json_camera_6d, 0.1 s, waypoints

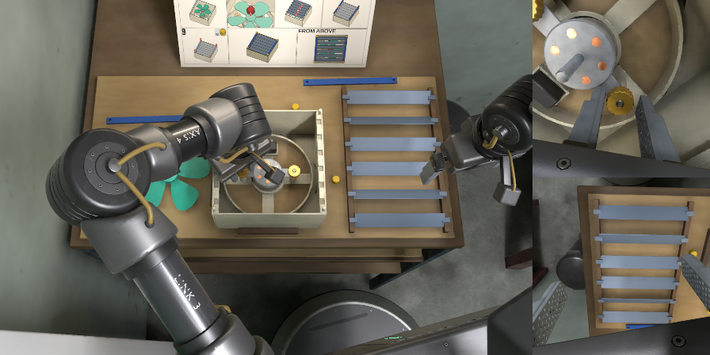R 317 -15 840, -1 31 95, -97 24 -9, 110. L -49 -14 1029, -1 31 95, -81 56 -19, 31. Base. Camera 1045, 1 -31 -95
{"right": {"position": [0.317, -0.015, 0.840], "rotation": [0.252, 0.920, -0.300, -0.968, 0.236, -0.091], "gripper": 0.110}, "left": {"position": [-0.049, -0.014, 1.029], "rotation": [0.588, 0.771, -0.244, -0.809, 0.557, -0.190], "gripper": 0.031}, "base": [0.000, 0.000, 0.000]}

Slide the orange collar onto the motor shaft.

{"right": {"position": [0.316, -0.016, 0.840], "rotation": [0.252, 0.920, -0.300, -0.968, 0.236, -0.091], "gripper": 0.110}, "left": {"position": [-0.050, -0.030, 1.001], "rotation": [0.600, 0.763, -0.241, -0.800, 0.568, -0.194], "gripper": 0.031}, "base": [0.000, 0.000, 0.000]}
